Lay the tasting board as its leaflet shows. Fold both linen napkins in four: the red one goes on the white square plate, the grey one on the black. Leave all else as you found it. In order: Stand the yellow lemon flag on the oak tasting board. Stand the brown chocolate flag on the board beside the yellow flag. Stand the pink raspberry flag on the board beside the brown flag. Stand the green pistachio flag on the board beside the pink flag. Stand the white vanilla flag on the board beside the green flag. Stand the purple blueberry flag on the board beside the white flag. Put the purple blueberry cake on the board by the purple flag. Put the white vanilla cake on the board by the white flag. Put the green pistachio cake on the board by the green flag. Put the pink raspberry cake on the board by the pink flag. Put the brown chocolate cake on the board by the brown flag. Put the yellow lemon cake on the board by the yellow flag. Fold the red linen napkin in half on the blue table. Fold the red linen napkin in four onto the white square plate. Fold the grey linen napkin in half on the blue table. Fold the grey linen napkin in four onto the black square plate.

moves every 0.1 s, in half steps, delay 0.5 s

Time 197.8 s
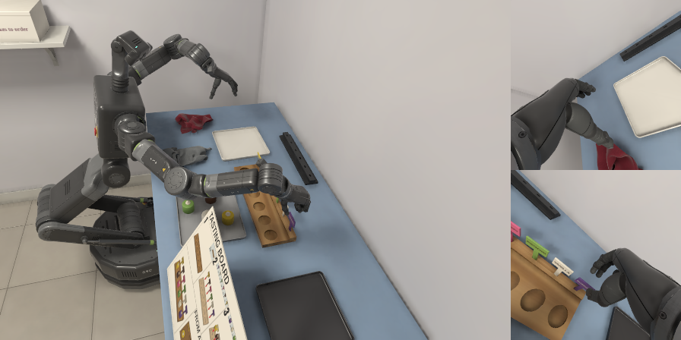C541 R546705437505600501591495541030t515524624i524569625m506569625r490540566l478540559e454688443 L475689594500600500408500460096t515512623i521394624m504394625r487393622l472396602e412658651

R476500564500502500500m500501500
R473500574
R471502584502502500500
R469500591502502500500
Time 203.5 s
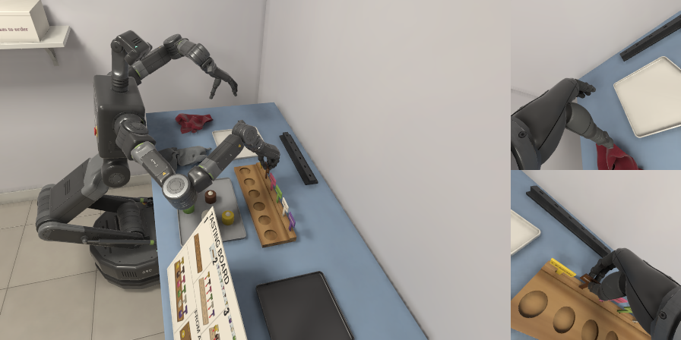C541 R527716503504600502594495534003t515537624i524555625m506554625r491540559l478540553e451696441 L475689594500600500408500460096t515512623i521394624m504394625r487393622l472396602e412658651

Rr499501503l500500502
Rr500500502l500500502
Rr500500502
Rr500500502
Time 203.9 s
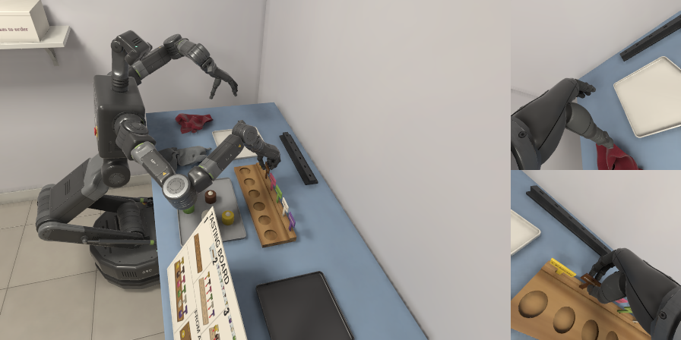C541 R527717503504600502594495534019t515530624i524563625m506563625r491539560l478539555e451696441 L475689594500600500408500460096t515512623i521394624m504394625r487393622l472396602e412658651

hold
hold
R498478500
R498460500
R498450502
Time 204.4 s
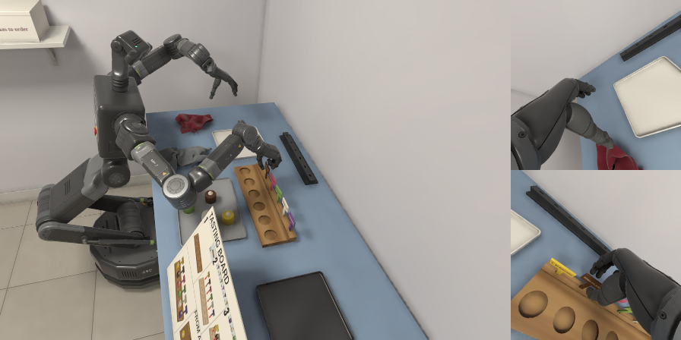C541 R527717503504600502594495534026t515526624i524567625m506567625r490540566l479539559e451696441 L475689594500600500408500460096t515512623i521394624m504394625r487393622l472396602e412658651

R496454501t500497500i500503500m500503500e511486509
R495468491500506500500t500491500i500509500m500509500
R491482477500514500500t500486500i500514500m500514500
R490490467500520500500t500486500i500514500m500514500
R487490461500522502500i500509500
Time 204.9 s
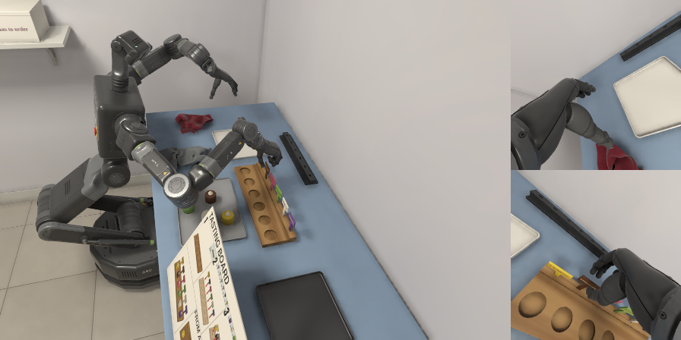C541 R527712503504600502594495534026t515526624i524567625m506567625r490540566l479540559e451695442 L475689594500600500408500460096t515512623i521394624m504394625r487393622l472396602e412658651

R487490459500524502500t500495500
R486488455498528502500
R486488453498530502500
R485486449500532502500
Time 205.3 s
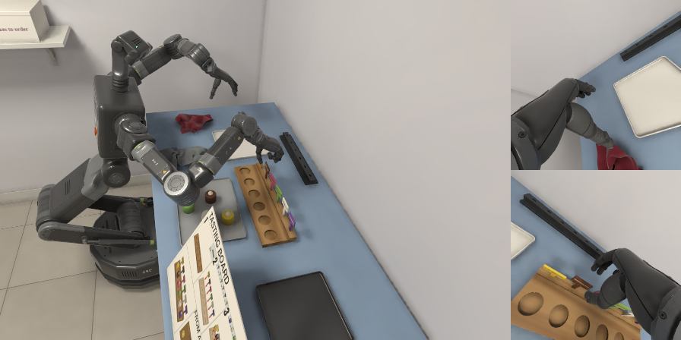C541 R526706500504600502596495528048t515515624i524579625m506579626r490540566l479540559e452693442 L475689595500600500408500460096t515512623i521394624m504394625r487393622l472396602e412658651

R485488447500532502500
R485488447500532502500
R483488450498532502500
R483486450498530502500
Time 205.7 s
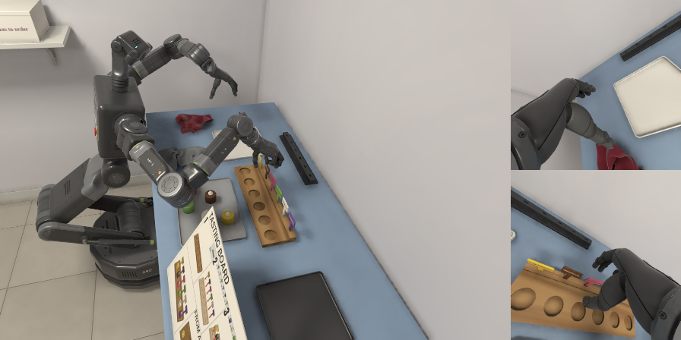C541 R524705491503600501599497510061t515508624i524585625m506585625r490540566l479540559e448692438 L475689594500600500408500460096t515512623i521394624m504394625r487393622l472396602e412658651

R486488451498530502500
R486488451500528502500
R486490457500526500500
R489490461500524500500
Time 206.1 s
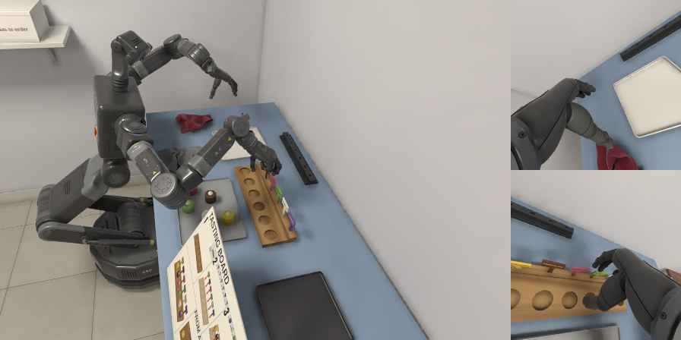C541 R521703480502600501599498486062t515508624i524585625m506585625r490540566l479540559e444690435 L475689594500600500408500460096t515512623i521394624m504394625r487393622l472396602e412658651

R490490467498522502500
R490490473500518502500
R492494485500510500500
R495496495
